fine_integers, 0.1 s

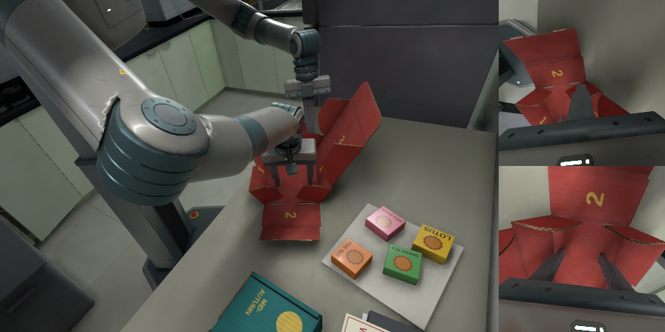R 491 -133 17, 1 27 -96, -100 4 0, 80. L 550 31 68, 1 -26 -96, 100 -4 2, 0. Base. Camera 524 -706 585, -19 74 -65, 98 10 -18
49121,-13301,1726,-20332,21148,2755,8035,55037,3060,6756,21110,20319,-2618,0,0,0,0

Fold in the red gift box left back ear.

48762,-13645,-23,-20378,21223,2684,8036,55340,-1049,6423,21401,20509,318,0,-18,1,2
